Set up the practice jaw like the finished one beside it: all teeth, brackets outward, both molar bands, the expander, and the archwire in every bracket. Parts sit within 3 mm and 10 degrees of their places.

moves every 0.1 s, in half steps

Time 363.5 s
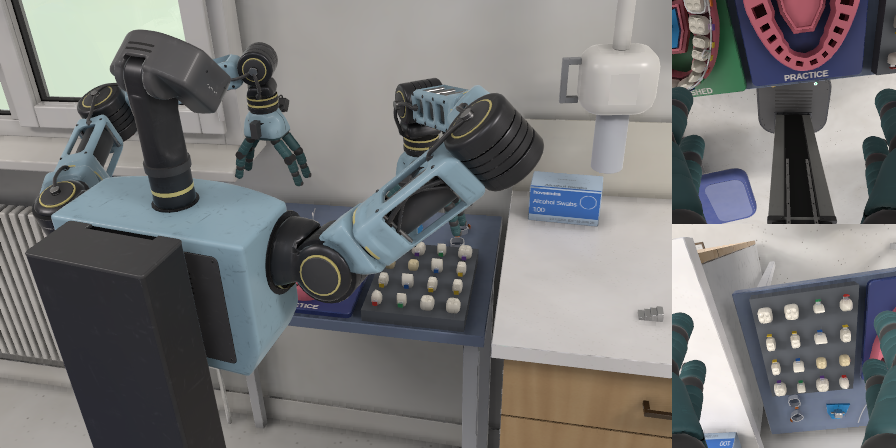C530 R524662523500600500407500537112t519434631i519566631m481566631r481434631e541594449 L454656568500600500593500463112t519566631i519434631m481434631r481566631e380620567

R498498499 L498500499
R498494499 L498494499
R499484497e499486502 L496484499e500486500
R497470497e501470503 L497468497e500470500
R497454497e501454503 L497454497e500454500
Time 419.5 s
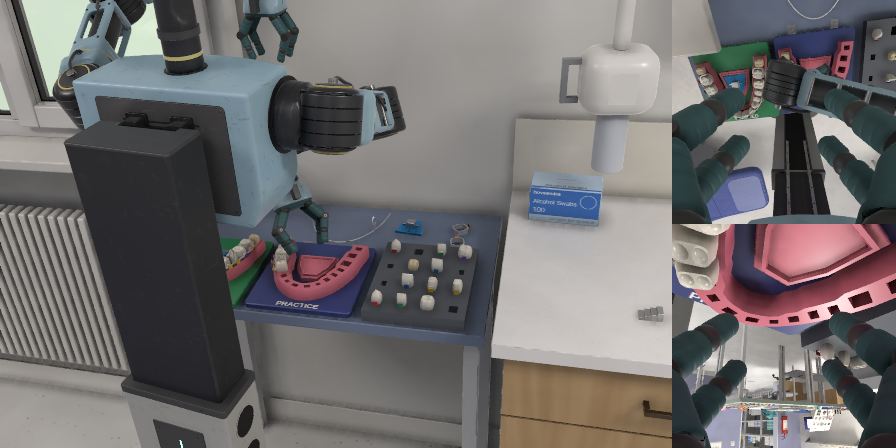C530 R469704578530582451586499550057t518464631i519537631m481535631r481465631e508628565 L454610615500600500593500462050t519533631i519467631m481467631r481533631e381576610

R670502543511420511500
R675506545511416511500
R673512546510416512500
R665518545508420514500
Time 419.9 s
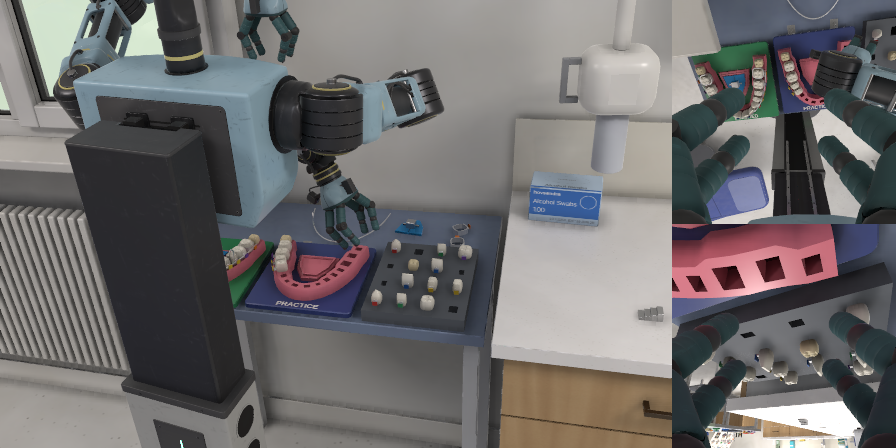C530 R498705586542587474555499584057t518464631i519537631m481536631r481464631e524620560 L454610615500600500593500462050t519533631i519467631m481467631r481533631e381576610

R643522539506432513500
R615522530503444510500
R578516521502462505500
R543510512501478503500
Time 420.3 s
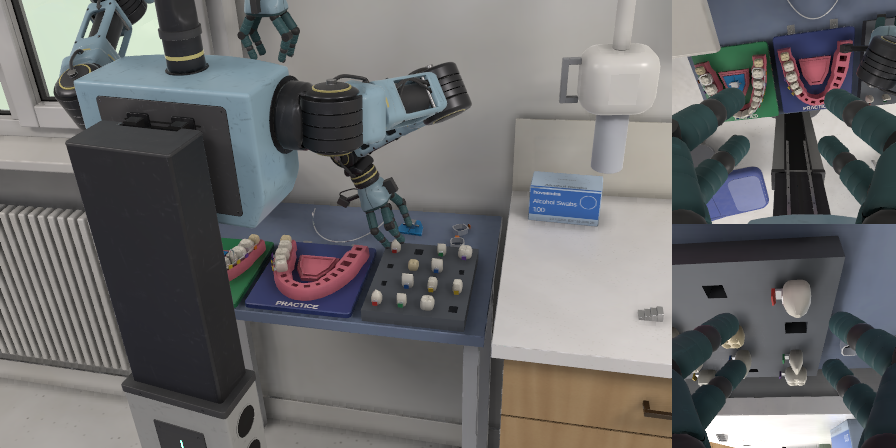C530 R516709591542590488527500596057t518464631i519537631m481536631r481464631e535616553 L455610615500600500593500462050t519533631i519467631m481467631r481533631e381576610

R518504504502490501500
hold
hold
hold
R501504498t500505500i500495500m500495500r500505500
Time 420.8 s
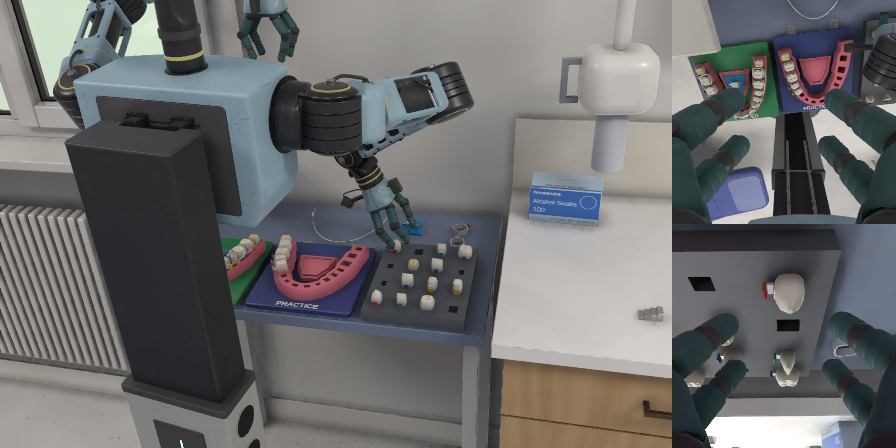C530 R517709592542590489525500597057t518464631i519537631m481536631r481464631e536615552 L454610615500600500593500462050t519533631i519467631m481467631r481533631e381576610

R498512499
R498526499t500505500m500495500r500505500
R498536499t500505500i500495500m500495500r500505500
R499536497t500505500i500495500m500495500r500505500
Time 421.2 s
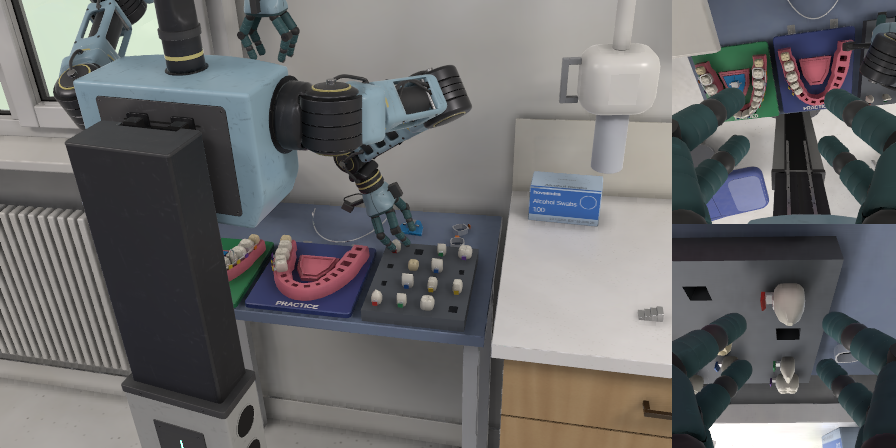C530 R517712592543590489525500597048t518469631i519532631m481531631r481469631e535617553 L455610615500600500593500462050t519533631i519467631m481467631r481533631e381576610

R499528497i500495500m500495500r500505500
Rt500504500i500495500m500495500r500505500
Rt500504500i500495500m500495500r500505500
Rt500504500i500495500m500495500r500505500
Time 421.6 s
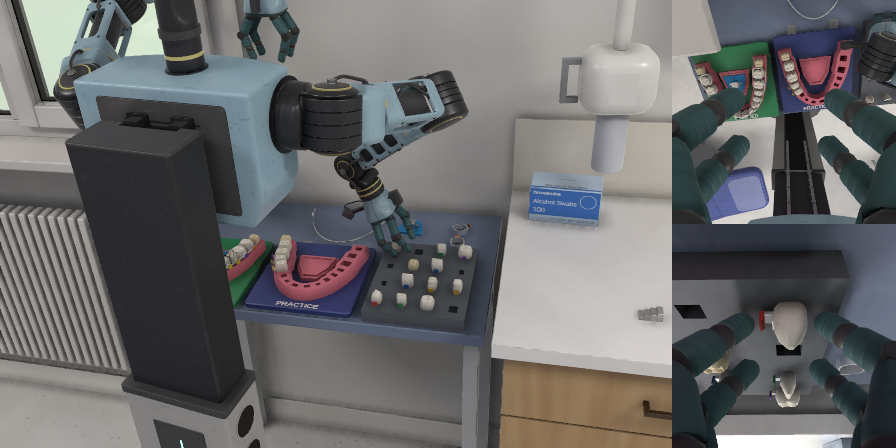C530 R517717592543590489525500597036t518474631i519526631m481525631r481475631e534620553 L455610615500600500593500462050t519533631i519467631m481467631r481533631e381576610

Rt500504500i500496500m500495500r500505500
Rt500504500i500496500m500495500r500505500
Rt500504500i500496500m500495500r500505500
Rt500504500i500496500m500495500r500505500
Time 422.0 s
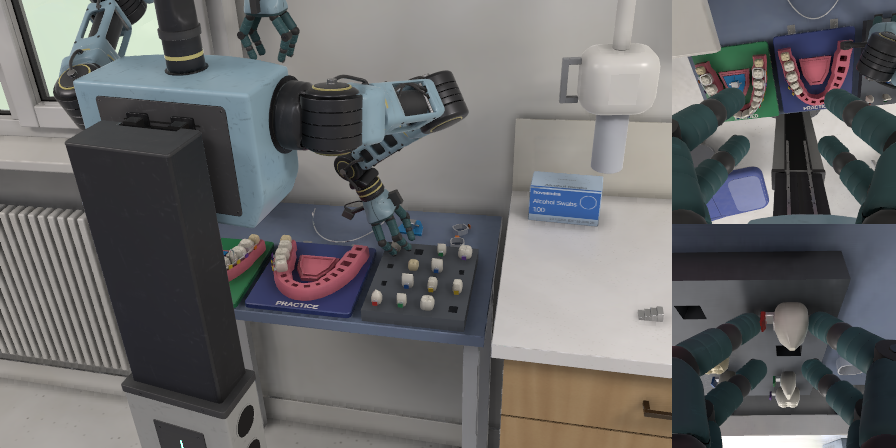C530 R517717592542590489525500597028t518479631i519522631m481520631r481480631e534620553 L455610615500600500593500462050t519533631i519467631m481467631r481533631e381576610

R498500499t500499500i500501500m500495500r500505500
Rt500501500i500498500m500499500r500501500
R498498499t500506498i500490497m500492497r500508497
R499490497t500512496i500482494m500485493r500515493
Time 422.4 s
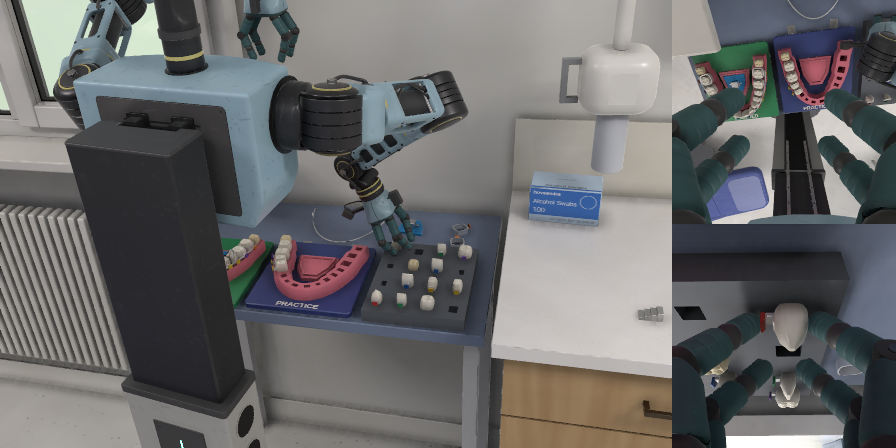C530 R517717592542590489525500597028t518478631i519522631m481516631r481484631e534620553 L455610615500600500593500462050t519533631i519467631m481467631r481533631e381576610

R497470497t500515495i500478492m500481491r500519491
R493444495500504500500i500479492m500486493r500514493
R473428488500512500500i500478492
R446424478500522500500i500478491m500491496r500509496
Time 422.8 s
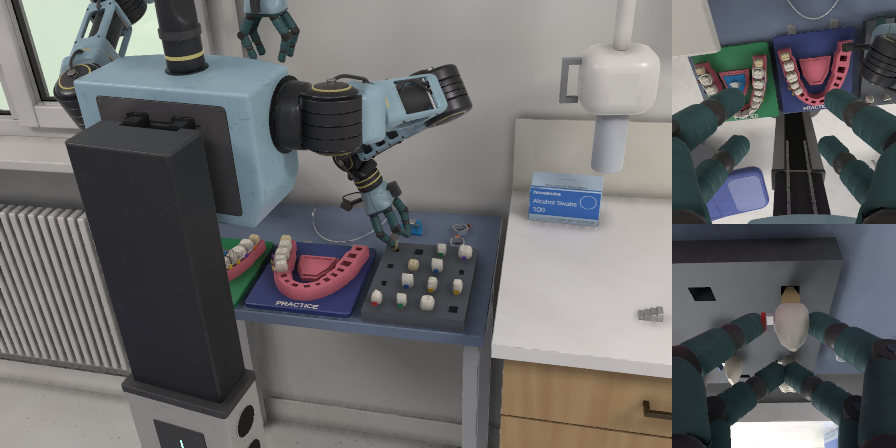C530 R516710592542590489527499596024t518481630i519521631m481506627r481494627e536616552 L455610615500600500593500462050t519533631i519467631m481467631r481533631e381576610

R412440462498536499500
R380464450498550499500
R354484440498560499500
R339494435499566497500
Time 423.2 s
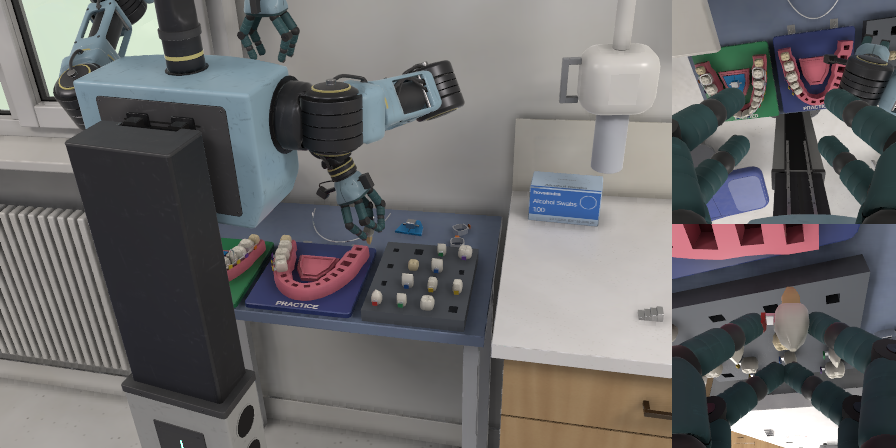C530 R499702585538590479549500587024t518481630i519521631m481506627r481494627e531616556 L455610615500600500593500462050t519533631i519467631m481467631r481533631e381576610

R332498430500568500500
R330498429500570500500
R337502432500568500500
R348506438499564502500
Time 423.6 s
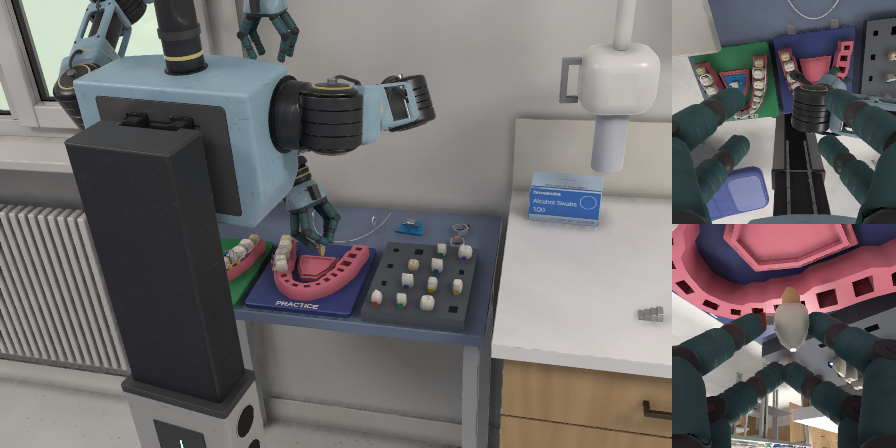C530 R471702574528590466578499562024t518481630i519521631m481506627r481494627e519623562 L454610615500600500593500462050t519533631i519467631m481467631r481533631e381576610

R374514448499552502500
R406524460499540502500
R441524476499524502500
R469518486
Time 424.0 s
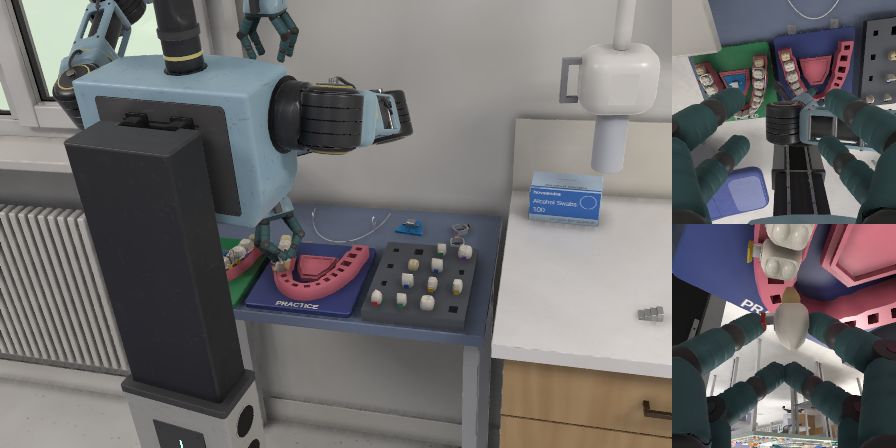C530 R453705567519590460591499541024t518481630i519521631m481506627r481494627e510630563 L454610615500600500593500462050t519533631i519467631m481467631r481533631e381576610

R488510493500506500500
hold
hold
hold
R501502496503498503500
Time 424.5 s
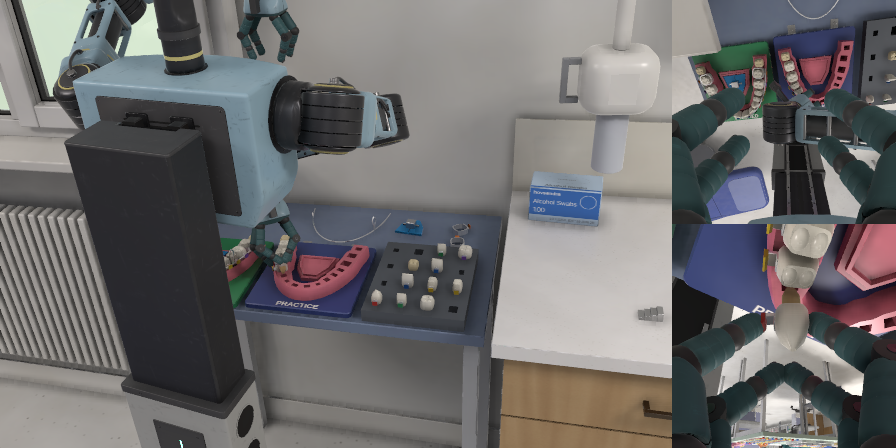C530 R452706566518590459592499538024t518481630i519521631m481506627r481494627e509631563 L454610615500600500593500462050t519533631i519467631m481467631r481533631e381576610

R502506494507498505500
R502516494507498503500
R501526496506500502500
R501532496
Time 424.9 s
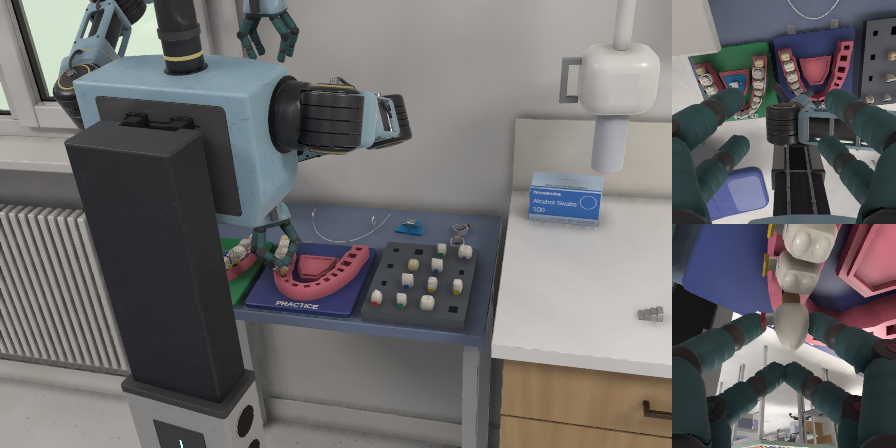C530 R452709566517591462592499539024t518481630i519521631m481506627r481494627e510632562 L454610615500600500593500462050t519533631i519467631m481467631r481533631e381576610

R501534498502500501500
R501526498
R501518498
hold
